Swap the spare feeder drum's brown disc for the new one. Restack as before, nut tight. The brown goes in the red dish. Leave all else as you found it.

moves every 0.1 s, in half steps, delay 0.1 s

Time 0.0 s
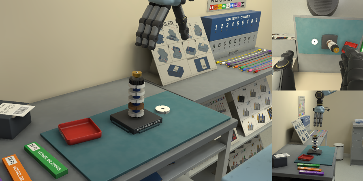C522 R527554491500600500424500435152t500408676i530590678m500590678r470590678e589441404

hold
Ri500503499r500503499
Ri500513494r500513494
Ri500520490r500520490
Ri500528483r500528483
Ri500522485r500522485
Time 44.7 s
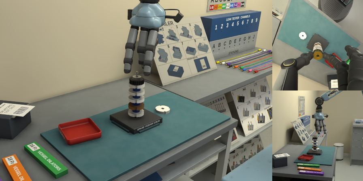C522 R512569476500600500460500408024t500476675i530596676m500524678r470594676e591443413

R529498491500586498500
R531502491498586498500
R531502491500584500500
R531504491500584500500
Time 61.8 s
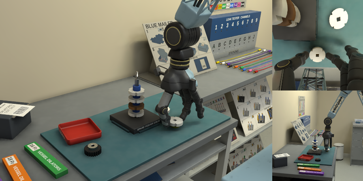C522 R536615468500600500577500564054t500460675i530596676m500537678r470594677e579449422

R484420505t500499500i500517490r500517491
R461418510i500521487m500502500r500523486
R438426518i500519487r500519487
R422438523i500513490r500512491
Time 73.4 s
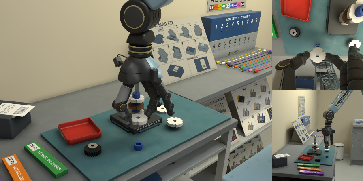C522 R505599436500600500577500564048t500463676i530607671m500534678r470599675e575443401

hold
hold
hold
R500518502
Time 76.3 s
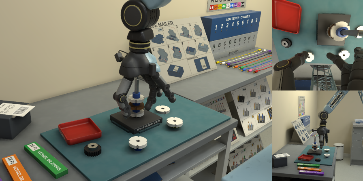C522 R505599456500600500577500564059t500458676i530619661m500540678r470620661e573447413

R496472582r500502498
R498484570
R497496556
R499508536
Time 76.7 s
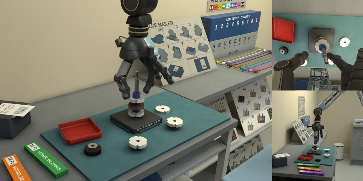C522 R504593474500600500577500564059t500458676i530624657m500540678r470625657e573449420

R500514520
R499510506
R500504500
hold
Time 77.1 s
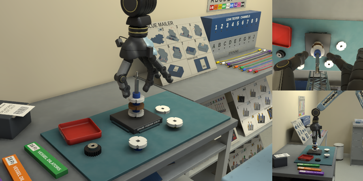C522 R504595478500600500577500564059t500458676i530624657m500540678r470625657e572451422

hold
R500502500t500501500m500499500
Rt500505500m500495500
R502504500t500508500m500492500
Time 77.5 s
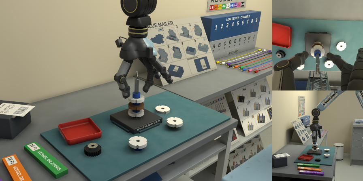C522 R504595478500600500577500564057t500458676i530624657m500539678r470625657e572451422

Rt500511500m500489500
R502502500t500512500m500488500
R500502500t500512500m500488500
R500506500t500502500m500498500
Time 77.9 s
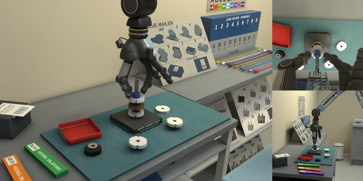C522 R504595478500600500577500564035t500469676i530624657m500528678r470625657e572451422

R500508500t500505499i500498502m500492498r500496503
Rt500502500i500500499m500498500r500499500
Rt500501500m500500501r500501499
Rt500504499i500499500m500495499r500500501
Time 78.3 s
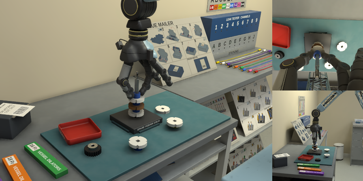C522 R504597478500600500577500564025t500474675i530623659m500522677r470622658e572451423

Rt500509498i500498502m500487496r500496504
Rt500512497i500495504m500483494r500493506
R500502500t500511497i500494505r500492506
Rt500511496i500493505m500484494r500492506
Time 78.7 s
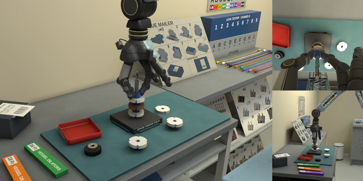C522 R504597478500600500577500564021t500476675i530615665m500520677r470618663e572451423

Ri500493505r500492506
R500498500i500494504r500492505
R500480500i500495503r500492505
R500462500i500496502r500492505
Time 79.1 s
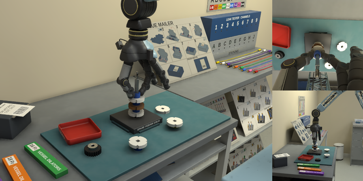C522 R504595478500600500577500564020t500476675i530608670m500520677r470608669e572451422

R502446500i500496502r500492505
R500440500i500495503r500492505
R500436500i500494503r500494503
R500436500
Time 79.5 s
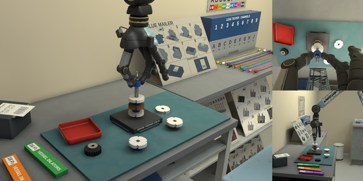C522 R504585478500600500577500564020t500476675i530603673m500520677r470600674e575448418

R500436500
R503440506i500497501r500498501
R511454533
R518478562i500497501r500498501e507508529
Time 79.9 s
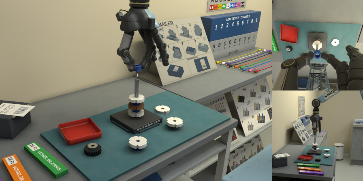C522 R505571480500600500577500564020t500476675i530597675m500520677r470596676e579445412

R523516582
R526546587
R524564585
R523570580
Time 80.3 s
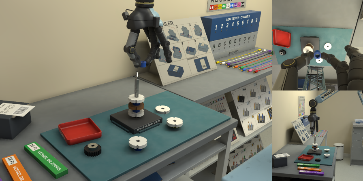C522 R510578498500600499577500564020t500476675i530595676m500520677r470596676e578450425

R521576574
R520580570
R518586564
R517590556
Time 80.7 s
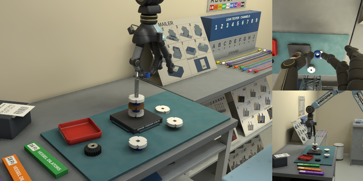C522 R514595512501600499577500564020t500476675i530595676m500520677r470596676e574459439

R512592541e488544561
R507588529
R505576516
R503564508
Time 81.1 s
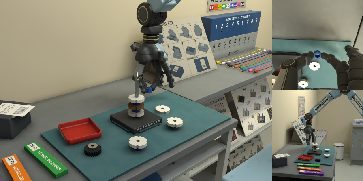C522 R517611519501600499577500564020t500476675i530595676m500520677r470596676e572466449

R502544502
R500528502
R500514500
hold
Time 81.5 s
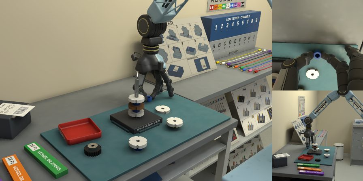C522 R517620520500600500577500564020t500476675i530595676m500520677r470596676e569471454

hold
Rt500508498i500499500m500488496
R500498500t500503499i500499500m500496499
Rt500499500i500501500m500501500
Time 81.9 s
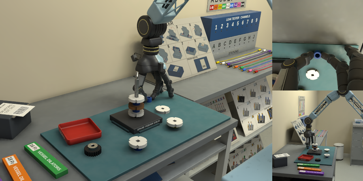C522 R517620520500600500577500564021t500476675i530595676m500520677r470596676e569471454

R500498500i500501500
R500498500t500499500
R500494500t500499500m500500499
R500478500t500497500m500502500
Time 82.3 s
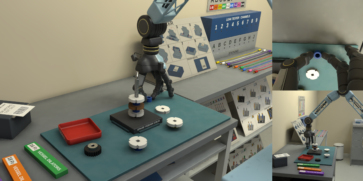C522 R517619520500600500577500564024t500475675i530596676m500522678r470596676e569471454

R500458500t500492500i500509495m500508500r500510495
R500432500t500488500i500517491m500512500r500517490
R500412500t500487500i500520488m500513500r500521487e525464464
R500398498t500487500i500518488m500512500r500518487e528462460
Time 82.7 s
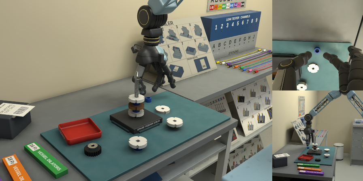C522 R517606520500600500577500564045t500465675i530611668m500533678r470610668e572465448

R501396494t500492500i500513490m500509500r500513490e526462458
R496398482i500508493
R489404467i500504496r500504496
R483414446r500502498
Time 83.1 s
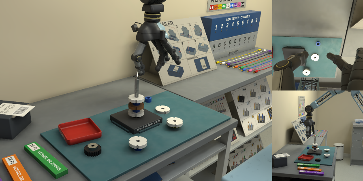C522 R516585516500600501577500564061t500457675i530623659m500541678r470623658e577457437

R478426430
R475440417i500501499
R474450409
R471462405
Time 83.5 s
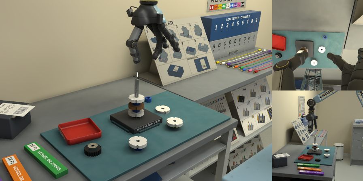C522 R511571500500600501577500564061t500457675i530624657m500542677r470624657e579449423

R471474403
R473498405
R476526415
R483562446
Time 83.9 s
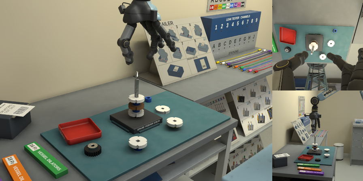C522 R505570481500600501577500564061t500457675i530624657m500542677r470624657e579445412

R492590477e481516534
R498600496
R500590500
R500574500
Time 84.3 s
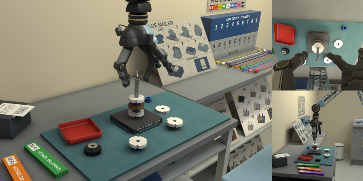C522 R504589478501600500577500564061t500457675i530624657m500542677r470624657e574449420

R500560500
R502544500
R502528500
R500512500
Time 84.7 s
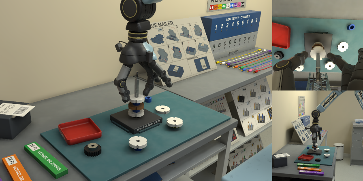C522 R504599478500600500577500564061t500457675i530624657m500542677r470624657e571452424

hold
hold
hold
R502502502t500503501m500497501
R502504504t500507501m500494501
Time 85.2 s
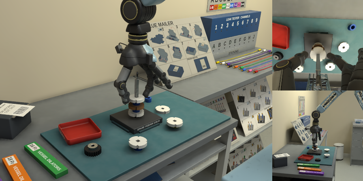C522 R504600478500600500577500564061t500457676i530624657m500541678r470624657e570452425

Rt500510500m500491500
Rt500506500m500489500
Rt500503499i500499501m500495499r500499501
R502496500t500508497i500495504m500487496r500495505
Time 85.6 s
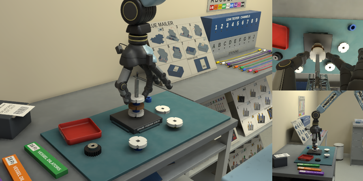C522 R504600478500600500577500564050t500462676i530624657m500536679r470624657e570452425

R500482500t500515496i500493506m500478493r500493506
R500464500t500516496i500492506m500478493r500492506
R500448500t500517496i500492506m500477493r500492506
R502440500i500492506r500492506
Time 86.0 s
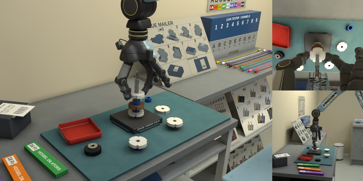C522 R504595478500600500577500564048t500463676i530617663m500534678r470616664e571451423

R502436500i500492505r500492505
R500436500i500492505r500492505
R500438500i500492505r500492505
R502438502i500492505r500492505
